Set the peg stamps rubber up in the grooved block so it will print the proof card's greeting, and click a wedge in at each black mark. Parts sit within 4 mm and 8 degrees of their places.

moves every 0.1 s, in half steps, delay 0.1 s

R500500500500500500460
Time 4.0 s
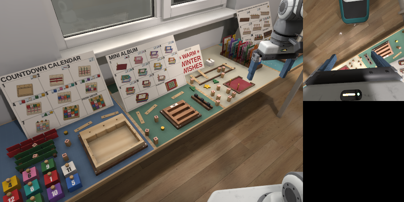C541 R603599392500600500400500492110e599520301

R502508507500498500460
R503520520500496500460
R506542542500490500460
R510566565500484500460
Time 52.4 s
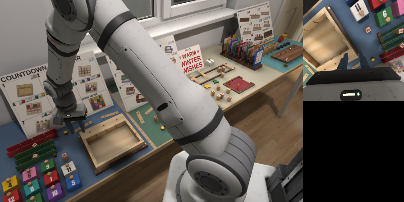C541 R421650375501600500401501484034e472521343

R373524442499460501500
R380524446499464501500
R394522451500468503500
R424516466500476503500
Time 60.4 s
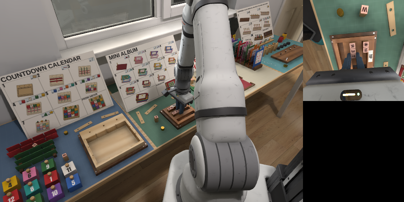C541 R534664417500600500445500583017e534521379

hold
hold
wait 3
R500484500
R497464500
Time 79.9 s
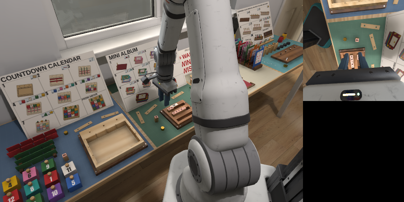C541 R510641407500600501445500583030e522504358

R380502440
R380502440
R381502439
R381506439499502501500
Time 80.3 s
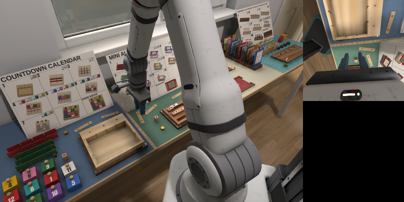C541 R485641394501600501446500584030e509503351

R380512440
R380520440
R380528440
R380536440499502501500
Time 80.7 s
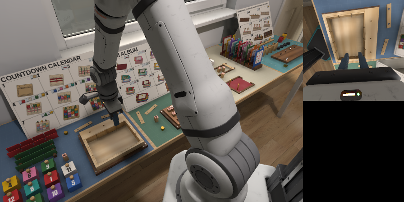C541 R459643381501600500446500584030e494506345

R380540440
R379540439
R383540440
R393538447
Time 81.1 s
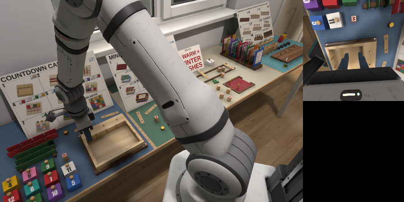C541 R433651368501600500447500585030e477515340

R407534455500502503500
R433524466
R459516480
R483508492
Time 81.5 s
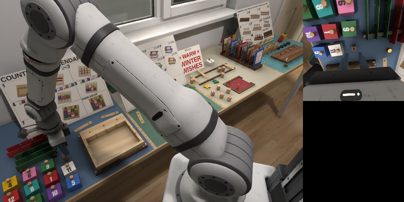C541 R414657358501600500448500585030e465525335

R496502499
hold
hold
R499510501
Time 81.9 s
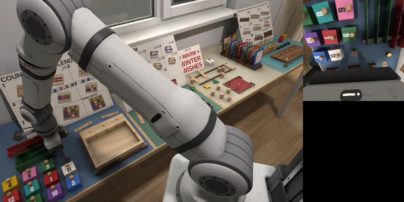C541 R411658357500600500448500585030e463526334

R499520501500498500500
R501524501
R501524501
R500520500
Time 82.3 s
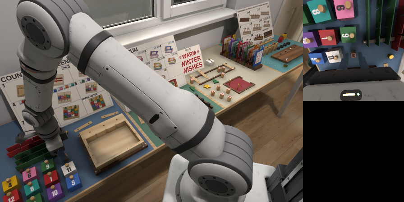C541 R411663357500600500447500585030e462528335

R500516500
R500510500
R500506500
hold
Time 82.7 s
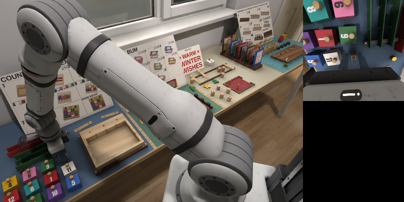C541 R411666357500600500447500585030e460531336

hold
R500498500500500500477
hold
hold
hold
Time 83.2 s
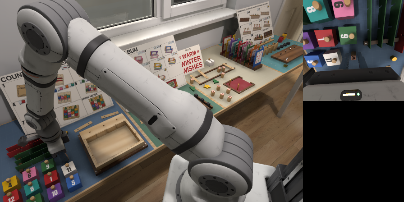C541 R411666357500600500447500585022e460531336

hold
hold
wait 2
R500482500
R501462501
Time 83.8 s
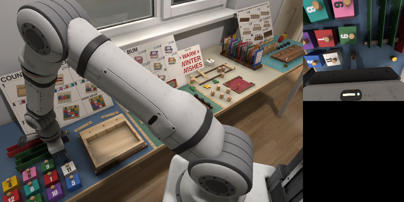C541 R411666357500600500447500585015e460531336

R507436504500496500500
R517422508500488500500
R541434520500470500500
R570460534499452499500
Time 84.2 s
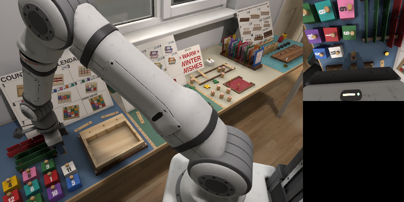C541 R413654358500600500444499583015e466522334

R596484551500436497500
R613494559501424499500
R623498563501416499500
R624500564501414499500
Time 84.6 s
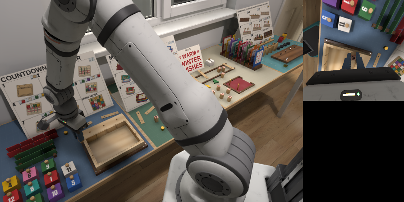C541 R432648368500600500413500549015e478514339

R624500564501414499500
R624500564501414499500
R624500564501414499500
R624500564501414499500
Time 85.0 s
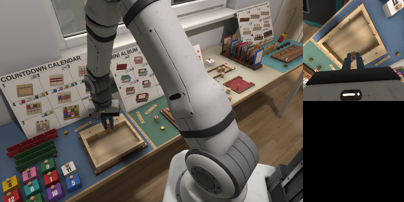C541 R459648381499600500401499486015e492509348

R624500564501414496500
R626500566503416497500
R624500567501414499500
R626500566501414499500
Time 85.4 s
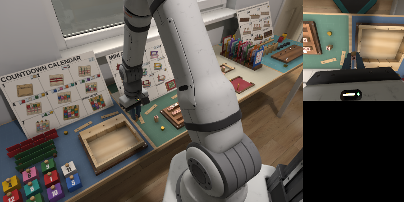C541 R486648395499600500429500430015e507507357

R624500564501414499500
R624500564503414497500
R626500566501414496500
R624500564500416497500
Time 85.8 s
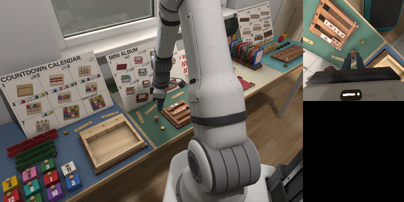C541 R513648409499600500486500401015e523508364

R614500560501422499500
R601502553501432499500
R573512540500450497500
R544524526501468499500
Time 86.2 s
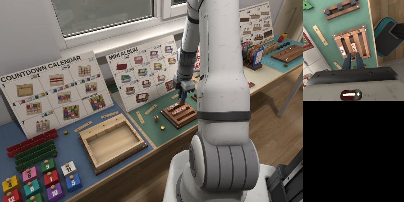C541 R538648421499600500543500410015e537512370

R520532511501484499500
R507530504
R501518501
hold
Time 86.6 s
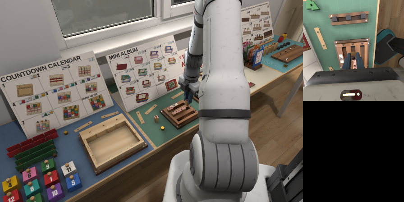C541 R544654424500600500556500417015e541517375

hold
R499508501
R499518501
R500522500
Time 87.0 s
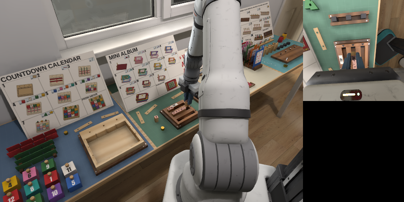C541 R544655424500600500556500417015e541517376

R500522500
R499522499
R499522499
R499518499
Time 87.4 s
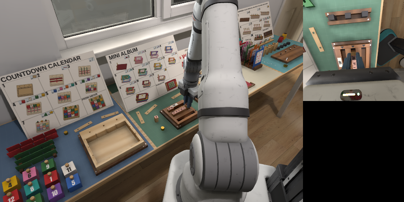C541 R544660424500600500556500417015e541521379

R499514499
R499510501
R499506501
R500502500
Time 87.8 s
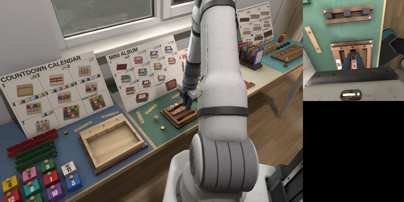C541 R543664424500600500556500417015e541523381

hold
hold
R500500500500500500512
hold
hold
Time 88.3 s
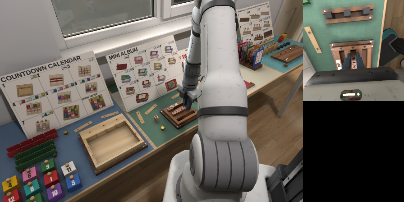C541 R543664424500600500556500417015e541523381

hold
hold
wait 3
R500484500
R501468501
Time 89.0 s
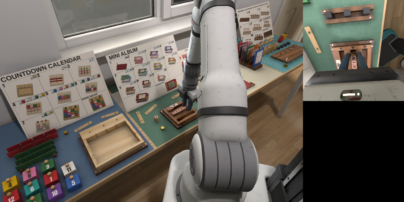C541 R543664424500600500556500417027e541523381

R511454505500510500500
R527450512499522501503
R554464527499544501500
R581484540500564500500
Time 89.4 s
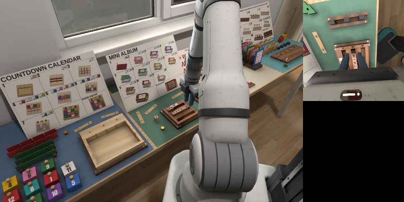C541 R546655425500600500549500413027e542518376

R601498550500582500500
R614500557500592500500
R621504559500596500500
R618508559499596499500
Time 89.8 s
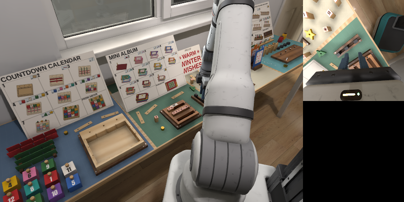C541 R567653436499600500492500400030e554523379

R607516553499588499500
R593522545501576499500
R566520533501554499500
R539512521501532499500
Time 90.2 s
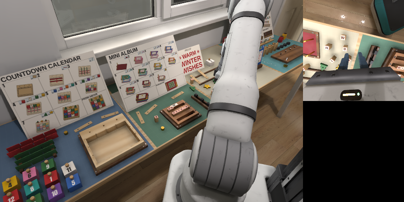C541 R591656447499600500433499426030e567534384

R516504510501514499500
R504502501
R500500500
R500500500500500500500
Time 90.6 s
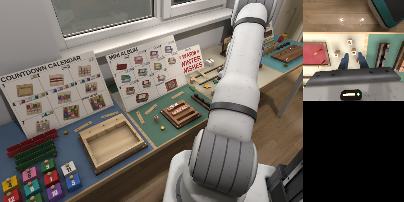C541 R596658450500600500422500437030e569538385

hold
R497510500
R497520500
R499526499
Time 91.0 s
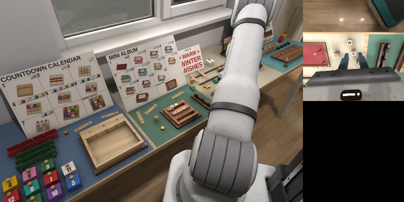C541 R596659450500600500422500437030e569539385

R500526500
R500522500
R499516501
R500510500
